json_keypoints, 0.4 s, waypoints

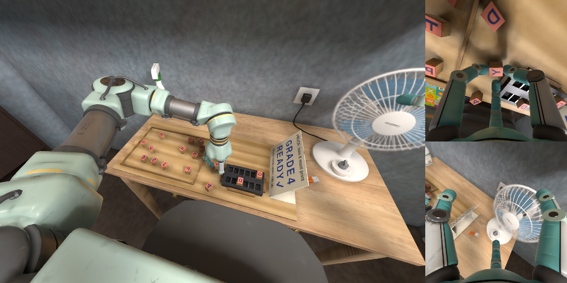R 448 -314 388, 84 36 -41, 33 -93 -15, 142, tips 0 -82 147, 71 41 147, -71 41 147. L 437 99 36, 0 0 -100, 85 -53 0, 27, tips 0 22 147, 19 -11 147, -18 -11 146. Base. Head 16 47. Camera 101 21 545, 66 19 -73, 28 -96 0
{"right": {"points": [347.3, -357.9, 436.8, 421.0, -238.9, 400.0, 475.0, -389.9, 376.4], "thumb": [0.0, -81.8, 146.7], "index": [70.7, 40.8, 146.7], "middle": [-70.7, 40.8, 146.7]}, "left": {"points": [437.0, 98.4, 156.1, 457.1, 86.4, 36.1, 417.2, 111.4, 36.2], "thumb": [0.0, 21.7, 146.7], "index": [18.8, -10.9, 147.1], "middle": [-18.1, -10.7, 146.4]}, "base": [0.0, 0.0, 0.000], "head": [0.285, 0.815]}

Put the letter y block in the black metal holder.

{"right": {"points": [347.3, -358.0, 436.7, 421.0, -238.9, 399.8, 474.9, -390.0, 376.2]}, "left": {"points": [436.6, 98.0, 166.9, 448.5, 91.1, 46.9, 424.8, 106.2, 46.9], "thumb": [0.0, 18.0, 145.5], "index": [13.5, -7.9, 144.9], "middle": [-14.0, -8.6, 145.3]}, "base": [0.0, -0.2, 0.000]}
